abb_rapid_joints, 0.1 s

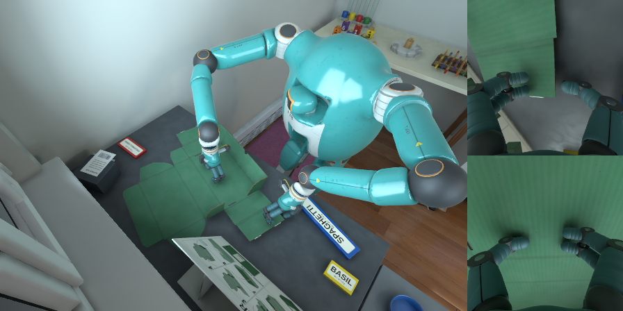R joints 86 43 -85 90 82 -71 -22, 484 -97 2, 2 2 -100, 1 100 2, 45, tips 0 -31 129, 12 32 130, -12 31 131. L joints 104 67 -122 129 47 -45 88, 399 207 17, 31 -9 -95, -91 25 -32, 45, tips 0 31 129, 12 -31 130, -12 -31 130. Torso joints 468. Base. Camera 752 445 838, -36 -53 -77, -83 56 1
T_ROB_R: MoveAbsJ [85.8,42.5,-84.8,90.1,81.5,-71.5,-22.3], vmax, fine, tool0;
T_ROB_R: g_MoveTo 45.4;
T_ROB_R: Set_thumb [0.0,-31.3,129.2];
T_ROB_R: Set_index [11.5,31.8,130.3];
T_ROB_R: Set_middle [-11.5,30.6,130.6];
T_ROB_L: MoveAbsJ [104.2,67.0,-122.3,129.3,47.0,-45.3,88.2], vmax, fine, tool0;
T_ROB_L: g_MoveTo 45.1;
T_ROB_L: Set_thumb [0.0,31.4,129.1];
T_ROB_L: Set_index [11.5,-30.8,130.4];
T_ROB_L: Set_middle [-11.5,-30.8,130.4];
Set_torso [467.7];
Set_base [0.0,0.0,0.0];

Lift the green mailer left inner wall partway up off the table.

T_ROB_R: MoveAbsJ [84.9,41.7,-86.0,89.3,80.1,-70.7,-22.1], vmax, fine, tool0;
T_ROB_R: g_MoveTo 49.3;
T_ROB_R: Set_thumb [0.0,-31.4,131.9];
T_ROB_R: Set_index [11.5,38.8,137.3];
T_ROB_R: Set_middle [-11.5,30.2,130.7];
T_ROB_L: MoveAbsJ [103.9,66.9,-121.9,127.7,45.7,-44.3,87.4], vmax, fine, tool0;
T_ROB_L: g_MoveTo 45.2;
T_ROB_L: Set_thumb [0.0,30.9,129.0];
T_ROB_L: Set_index [11.5,-31.0,130.4];
T_ROB_L: Set_middle [-11.5,-30.1,130.5];
Set_torso [466.4];
